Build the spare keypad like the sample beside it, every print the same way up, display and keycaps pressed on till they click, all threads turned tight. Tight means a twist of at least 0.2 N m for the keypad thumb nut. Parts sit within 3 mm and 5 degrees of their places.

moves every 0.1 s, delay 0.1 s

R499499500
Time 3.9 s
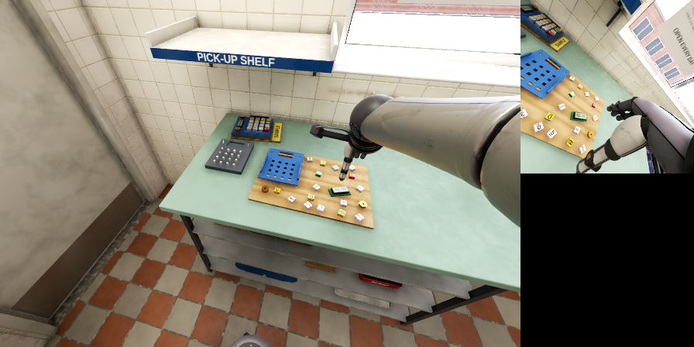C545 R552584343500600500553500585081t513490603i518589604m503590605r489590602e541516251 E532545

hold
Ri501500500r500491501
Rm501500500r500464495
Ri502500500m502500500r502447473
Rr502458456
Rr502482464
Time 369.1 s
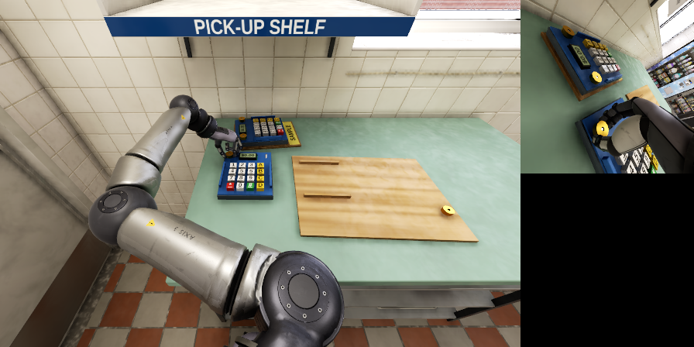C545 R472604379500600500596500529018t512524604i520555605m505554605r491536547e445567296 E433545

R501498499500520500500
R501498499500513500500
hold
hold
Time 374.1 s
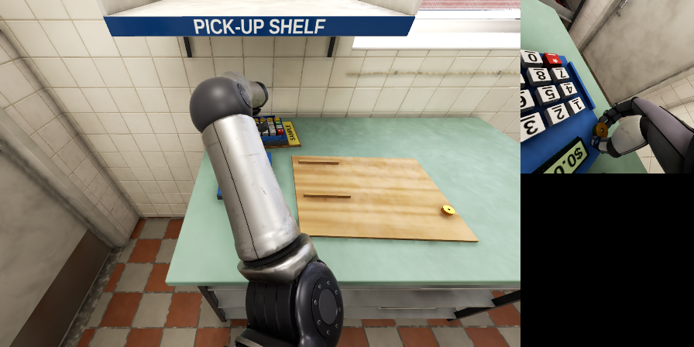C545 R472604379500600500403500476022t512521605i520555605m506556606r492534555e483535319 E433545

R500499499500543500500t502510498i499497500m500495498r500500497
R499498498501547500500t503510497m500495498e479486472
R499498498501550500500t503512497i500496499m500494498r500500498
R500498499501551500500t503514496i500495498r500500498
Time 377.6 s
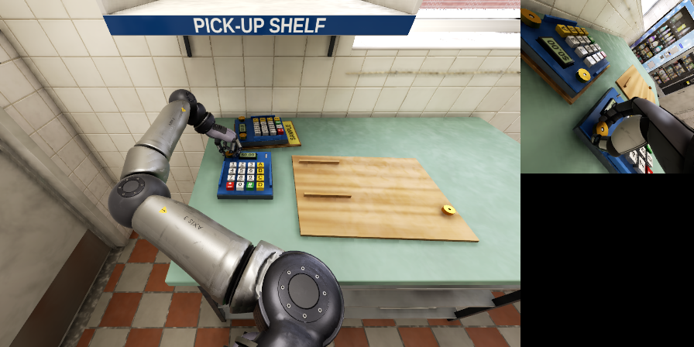C545 R472603379501600500600499503020t514523604i521556605m505557606r491536546e448567302 E433545

Rt501496500i499504500m500504500
Rt500495500i499505500m500505500r500499502
Rt499496500r500499504
Rt498497500i500502500r500499504
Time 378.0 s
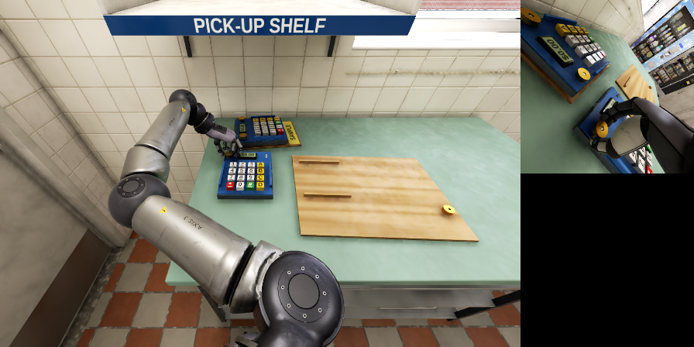C545 R472603379500600500600500503031t515518604i520562605m505562606r492535548e448567302 E433545

Rr500499505
Rr500499504
Rr500499504
hold
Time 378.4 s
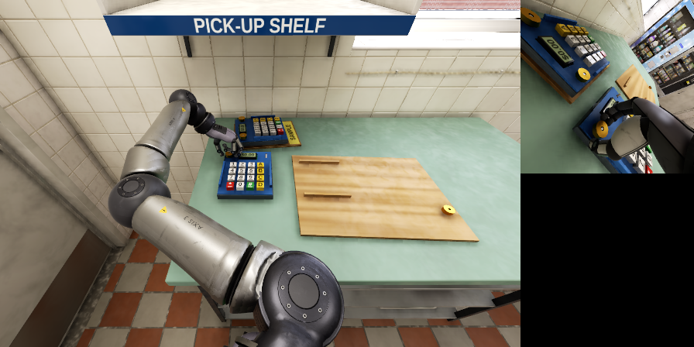C545 R472603379500600500600500503033t513517604i520562605m505562606r492534553e448567302 E433545

hold
R502489499t500497500i500503500m500502499r500500501
R505479498500501500500
R519471494501504500500i500502500m500502500e502488502
R537470489500508500500e503489503
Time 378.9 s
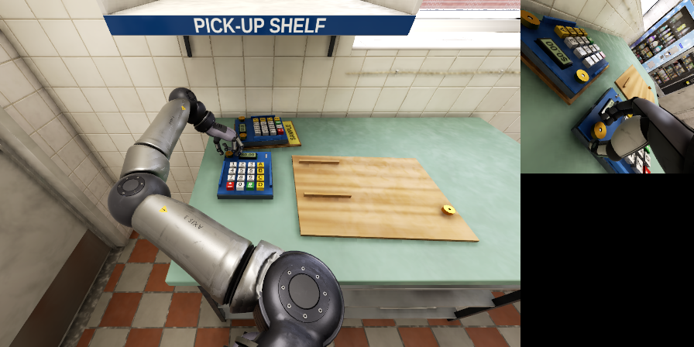C545 R472601379500600500600500503036t513515604i520564605m505564605r492534555e449566302 E433545

R558477485500512500500e504491504
R574485482500515501500e507493510
R585492482500517500500
R590497482500518500500
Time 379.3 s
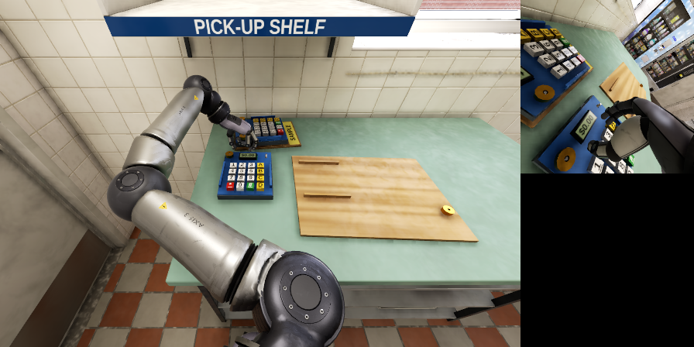C545 R490594375500600500600500490038t513514604i520565605m505565605r492534556e450563304 E433545

R592498483500519499500e523495530
R593499484500520500500e530496536
R593499483500520500500e535496538
R592499483500519500500e541494539
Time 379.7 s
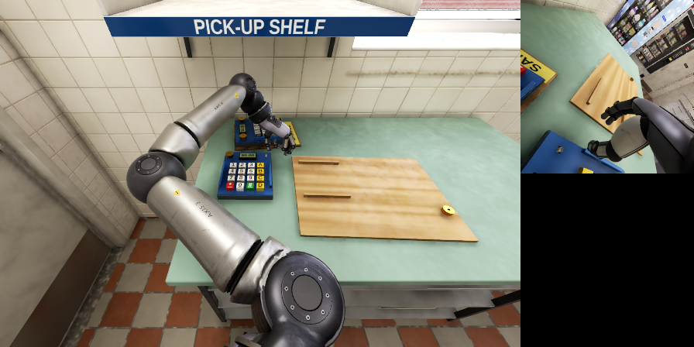C545 R514593371500600500596500473038t513514604i520565605m505565605r492534556e456561311 E433545

R591499480500518499500e544495537
R589499478500517499500e547497535
R588500475500516499500
R585500472500515499500
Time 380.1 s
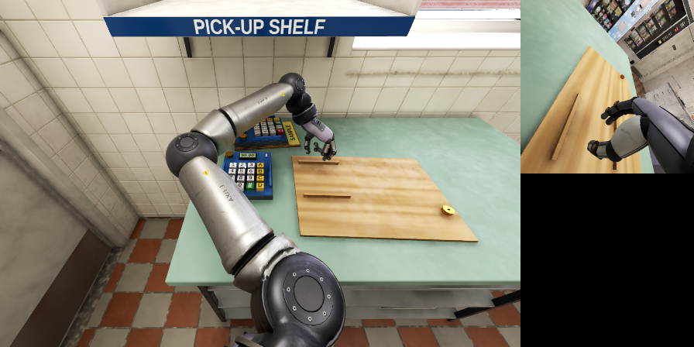C545 R543593366499600500589500454038t513514604i520565605m505565605r492534556e468559323 E433545

R583500468500513500500
R580499464500512500500
R578500460500511500500e556500518
R576500457500510499500
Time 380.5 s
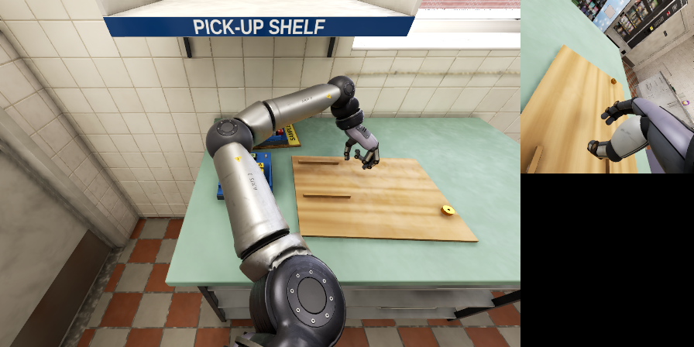C545 R569594358499600500581501441038t513514604i520565605m505565605r492534556e485557331 E433545

R575500455500509499500
R574499454500509499500
R573500453500509499500
R571501454500508499500
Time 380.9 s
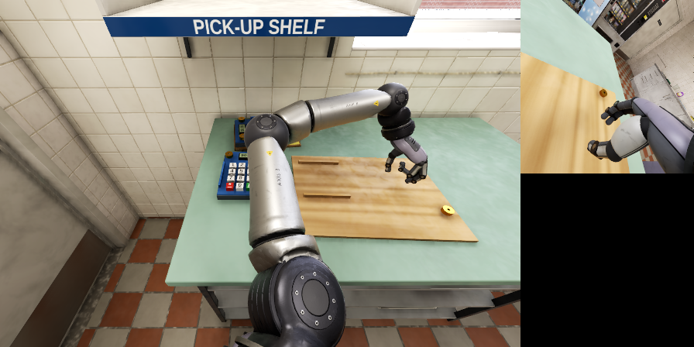C545 R595594343499600500573501432038t513514604i520565605m505565605r492534556e508558336 E433545

R564505458500507499500
R554510463500506499500
R538515473
R522518482
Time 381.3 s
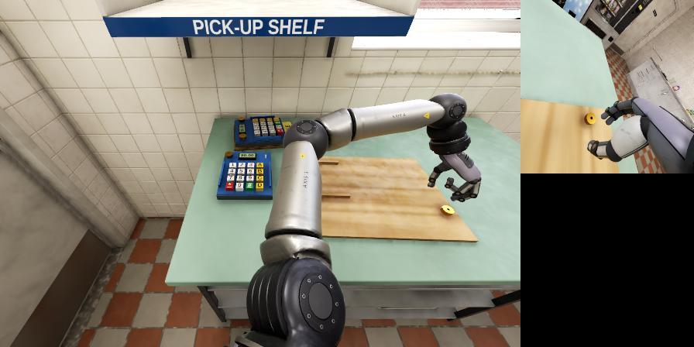C545 R613595332500600500568500427038t513514604i520565605m505565605r492534556e522562335 E433545

R510514491
hold
hold
hold
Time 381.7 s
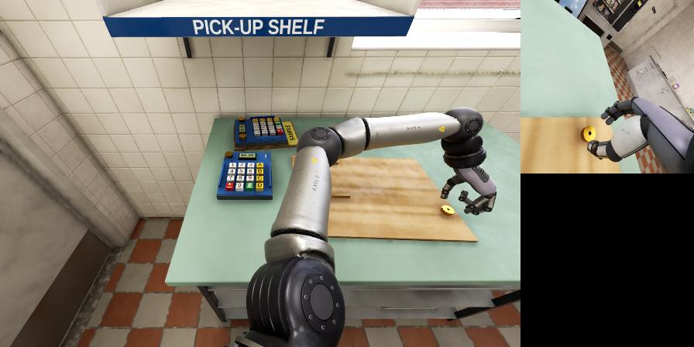C545 R619600328500600500567500426038t513514604i520565605m505565605r492534556e528564335 E433545

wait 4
R498499500
hold
hold
hold
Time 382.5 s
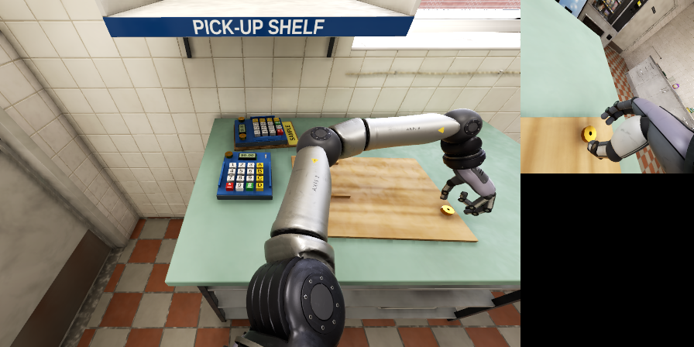C545 R619600328500600500567500426038t513514604i520565605m505565605r492534556e527564335 E433545

R498507500
R498515500
R498521500
R499522500
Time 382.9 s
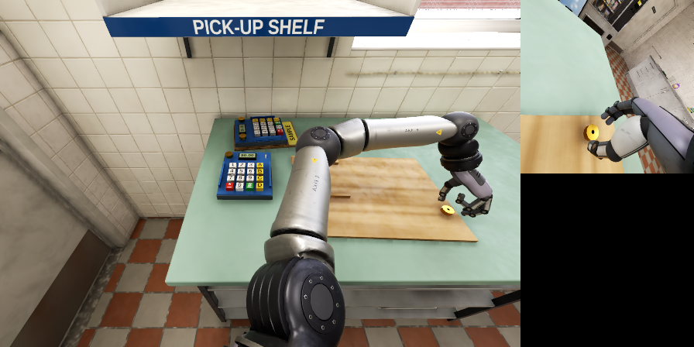C545 R619603328500600500567500426038t513514604i520565605m505565605r492534556e527564335 E433545

R499516500
hold
hold
hold
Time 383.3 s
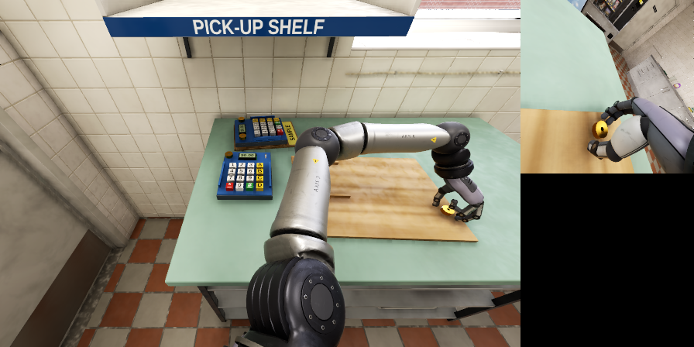C545 R619608328500600500567500426038t513514604i520565605m505565605r492534556e527565335 E433545

hold
Rt500504500i500496500m500496500
Rt500508500i500492500m500491500
Rt500506500i500498500m500497500r500500499
Rt500502500i500498500m500497500r500499500
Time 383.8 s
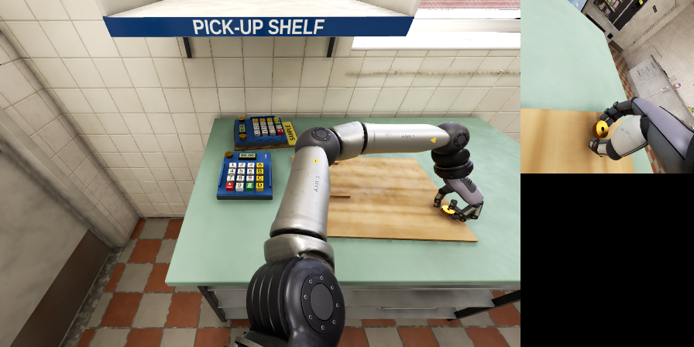C545 R619608328500600500567500426028t513519604i520559605m505559605r492534556e527565335 E433545

Rt500503500i500495500m500495500r500500501
Ri500495500r500500501
Rt500504500i500496500
Rt500503499m500498499r500500499
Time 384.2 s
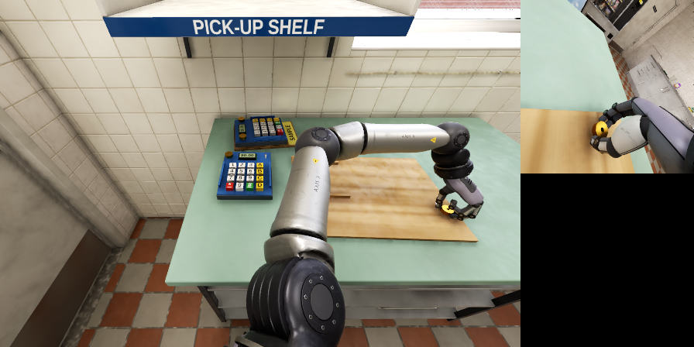C545 R619608328500600500567500426021t513521605i520556605m505555606r492534556e527565335 E433545

Rt501511497i499495498m500495497r500500498
Rt501518494i499492497m499492496r500500497
R499497499t501518494i499492497m499491496
R499489499500499500500t501518495i499491498r500500498
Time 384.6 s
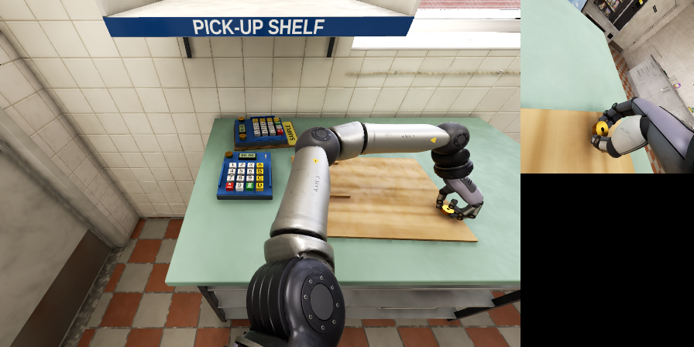C545 R619608328500600500567500426018t513524604i520555605m505554605r492534554e527565335 E433545

R498479499500496500500t501517495m500491497r500500498
R494469502500486500500r500500498
R487464505500474500500i498491497r500500498
R476466510500463500500
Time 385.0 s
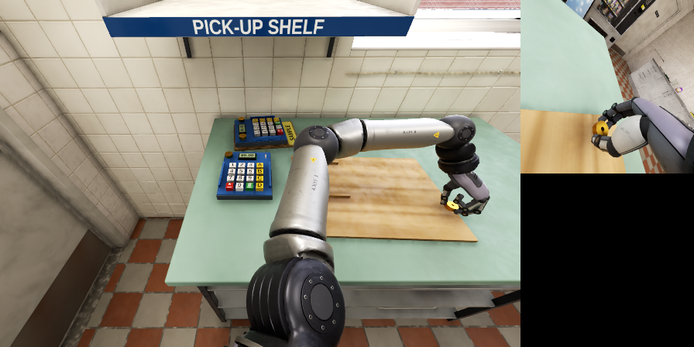C545 R618602328500600500572500431018t513524604i520555605m505554605r492534551e526564335 E433545

R465471514500456500500r500500498
R457479517500452500500
R452486519500450499500
R450493520500450499500r500501498
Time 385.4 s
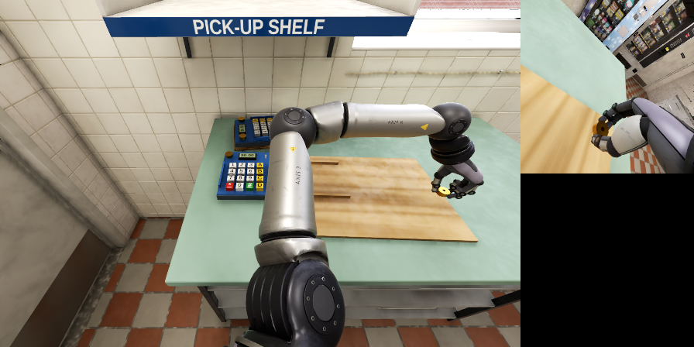C545 R608594333499600501595501470018t513524604i520555605m505554605r492534549e513554335 E433545

R449496521500450499500e458449471
R449498521499450500500e467449465
R449499521499449500500e476449461
R449499521500449500500r500501499e485451457
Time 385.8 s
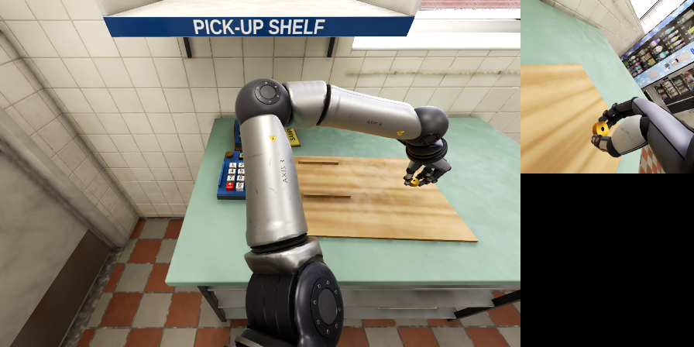C545 R593593340500600500597500523018t513524604i520555605m505554605r492535547e499538327 E433545

R449498521500449500500e493455457
R449498521500449500500e499460458
R449498521500449499500e504466462
R449499522500449499500e508472467
